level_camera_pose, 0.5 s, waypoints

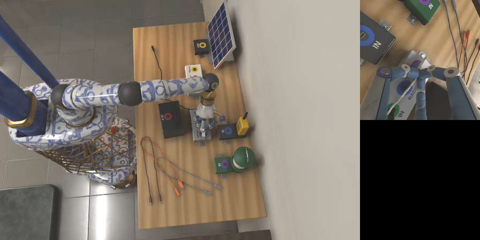R 85 1170 427, -7 85 -53, -96 -20 -19, 1, tips 0 -10 133, 5 2 131, -7 6 133. Base. Camera 2034, -2 93 38, 100 2 0
R521793357493585447404480481001t500500500i500500500m500500500 B500500500

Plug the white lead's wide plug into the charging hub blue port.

R521778359531591473405532500000t500507495i492496494m508493493
